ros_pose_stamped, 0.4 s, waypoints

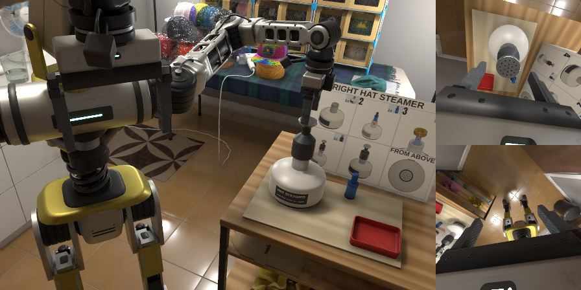R 403 23 494, 0 0 -100, 0 -100 0, 110. L 136 569 288, 0 0 -100, -62 79 0, 84. Base. Camera 824 -39 735, -76 37 -54, 42 91 3
right_pose: {position: {x: 0.4027, y: 0.0234, z: 0.4938}, orientation: {x: 1.000, y: 0.000, z: 0.000, w: 0.000}}
right_gripper: {position: 0.1100}
left_pose: {position: {x: 0.1358, y: 0.5690, z: 0.2878}, orientation: {x: 0.326, y: -0.945, z: 0.000, w: 0.001}}
left_gripper: {position: 0.0840}
base: {forward: 0.0000, left: 0.0000, turn_left: 0.000}

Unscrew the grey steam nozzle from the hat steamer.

right_pose: {position: {x: 0.4028, y: 0.0236, z: 0.4938}, orientation: {x: 1.000, y: 0.000, z: 0.000, w: 0.000}}
left_pose: {position: {x: 0.1358, y: 0.5691, z: 0.1994}, orientation: {x: 0.326, y: -0.945, z: 0.001, w: 0.000}}
base: {forward: -0.0003, left: 0.0000, turn_left: 0.000}
